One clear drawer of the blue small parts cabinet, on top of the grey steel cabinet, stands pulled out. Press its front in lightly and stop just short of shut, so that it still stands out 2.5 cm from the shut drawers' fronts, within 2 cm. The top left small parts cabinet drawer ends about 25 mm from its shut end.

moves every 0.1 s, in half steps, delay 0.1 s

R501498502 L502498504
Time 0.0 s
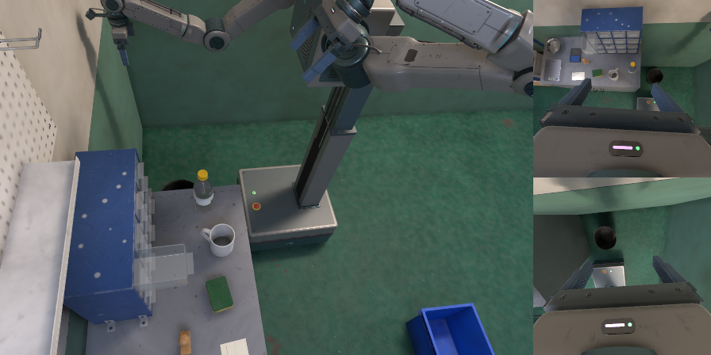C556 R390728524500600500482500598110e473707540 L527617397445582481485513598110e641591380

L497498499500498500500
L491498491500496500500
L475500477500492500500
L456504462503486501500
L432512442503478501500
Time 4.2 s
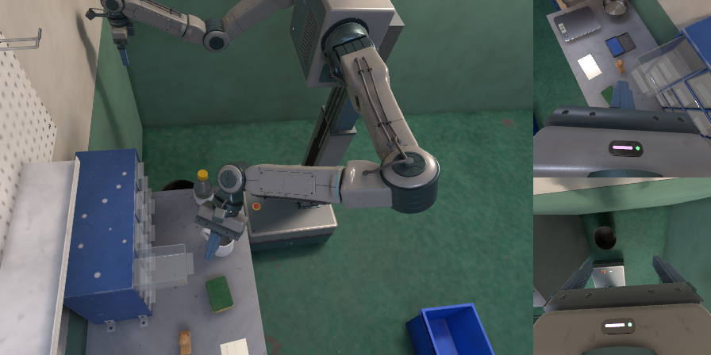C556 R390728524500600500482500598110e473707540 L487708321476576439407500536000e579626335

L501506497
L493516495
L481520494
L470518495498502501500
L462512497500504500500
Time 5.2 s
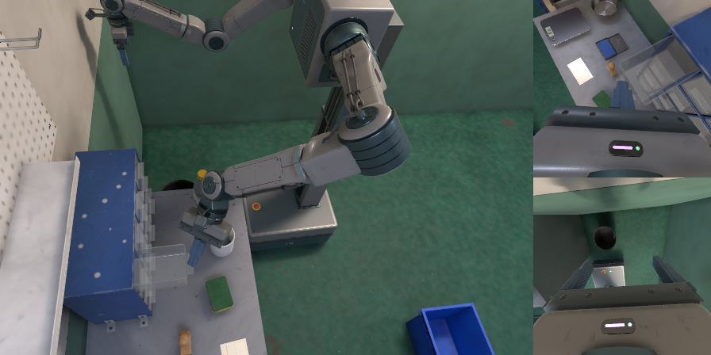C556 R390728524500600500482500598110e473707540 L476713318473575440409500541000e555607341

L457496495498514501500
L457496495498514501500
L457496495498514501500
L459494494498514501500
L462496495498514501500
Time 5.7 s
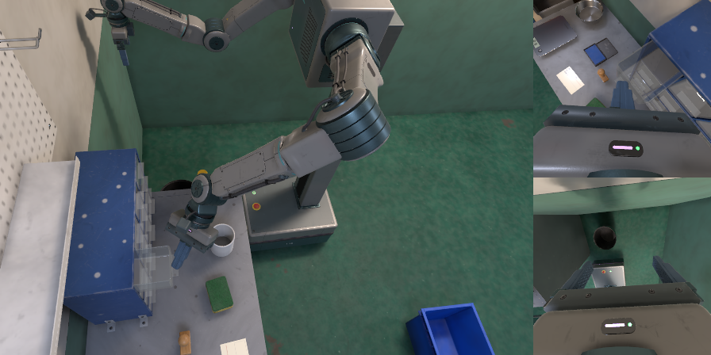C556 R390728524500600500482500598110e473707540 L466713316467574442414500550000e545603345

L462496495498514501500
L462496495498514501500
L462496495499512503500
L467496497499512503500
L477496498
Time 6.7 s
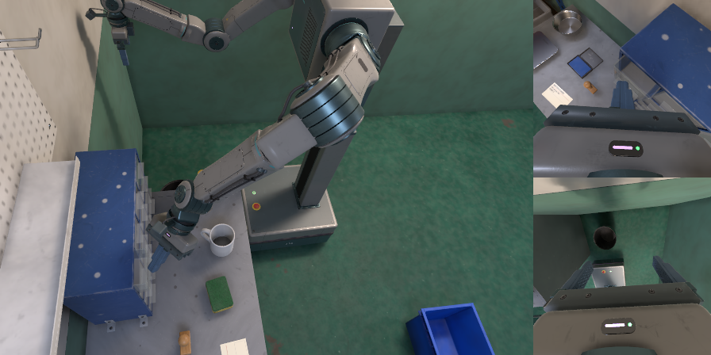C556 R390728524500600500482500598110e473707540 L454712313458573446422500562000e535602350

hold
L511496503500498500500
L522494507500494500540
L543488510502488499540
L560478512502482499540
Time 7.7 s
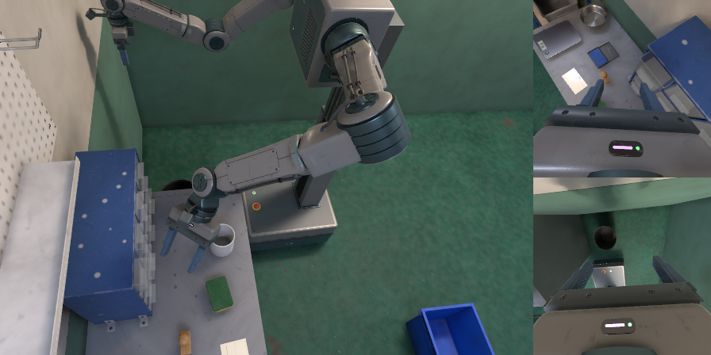C556 R390728524500600500482500598110e473707540 L470703316469574441411500546076e554602343

L540428509502484499524
L528444506501488497500
L518460504501492497500
L511476503
L505488502500498500500
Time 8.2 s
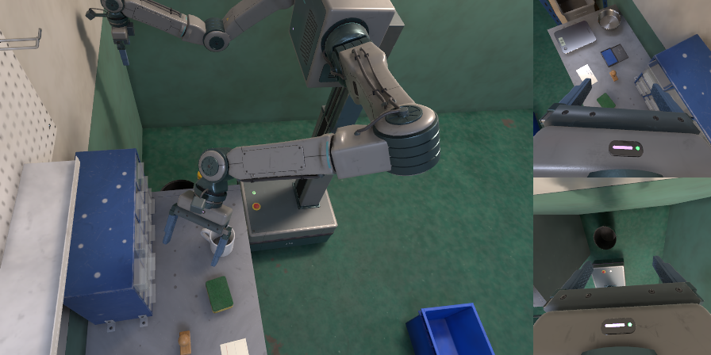C556 R390728524500600500482500598110e473707540 L477691317476576439407500537110e569605341

L504494503
hold
hold
L504496503
hold
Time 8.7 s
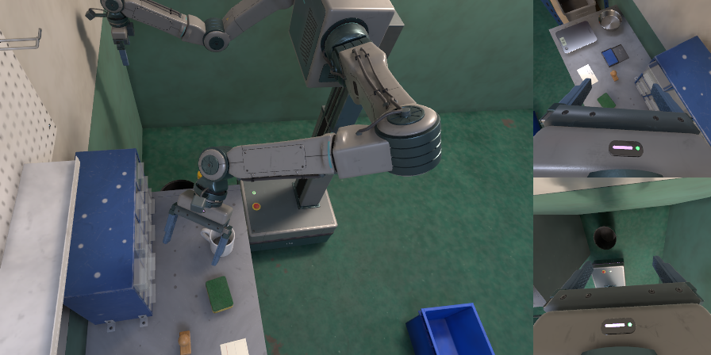C556 R390728524500600500482500598110e473707540 L477690317476576439407500537110e570605341

hold
hold
hold
hold
hold
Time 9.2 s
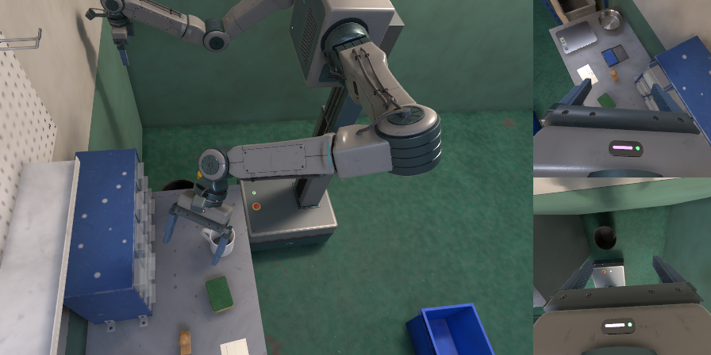C556 R390728524500600500482500598110e473707540 L477690317476576439407500537110e570605341

done
